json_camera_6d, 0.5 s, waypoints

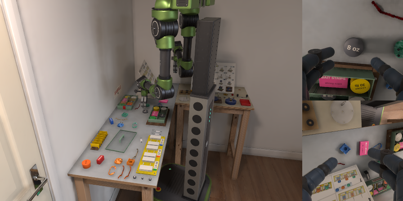R 224 -269 2091, -6 99 9, -18 8 -98, 48, tips 0 -33 145, 12 32 146, -12 32 147. L -50 31 1868, 0 91 42, 18 -42 89, 58, tips 0 38 145, 12 -37 146, -12 -37 146. Base. Camera 893, -1 -91 -42
{"right": {"position": [0.224, -0.269, 2.091], "rotation": [0.982, 0.074, -0.172, -0.178, 0.078, -0.981], "gripper": 0.048, "thumb": [0.000, -0.033, 0.145], "index": [0.012, 0.032, 0.146], "middle": [-0.012, 0.032, 0.147]}, "left": {"position": [-0.050, 0.031, 1.868], "rotation": [-0.983, -0.074, 0.167, 0.183, -0.417, 0.890], "gripper": 0.058, "thumb": [0.000, 0.038, 0.145], "index": [0.012, -0.037, 0.146], "middle": [-0.012, -0.037, 0.146]}, "base": [0.000, 0.000, 0.000]}

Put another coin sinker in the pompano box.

{"right": {"position": [0.224, -0.269, 2.091], "rotation": [0.982, 0.073, -0.173, -0.178, 0.078, -0.981], "gripper": 0.048, "thumb": [0.000, -0.033, 0.145], "index": [0.012, 0.032, 0.146], "middle": [-0.012, 0.032, 0.147]}, "left": {"position": [-0.048, 0.083, 1.893], "rotation": [-0.983, -0.066, 0.170, 0.182, -0.419, 0.890], "gripper": 0.058, "thumb": [0.000, 0.038, 0.145], "index": [0.012, -0.037, 0.146], "middle": [-0.012, -0.037, 0.146]}, "base": [0.000, 0.000, 0.000]}
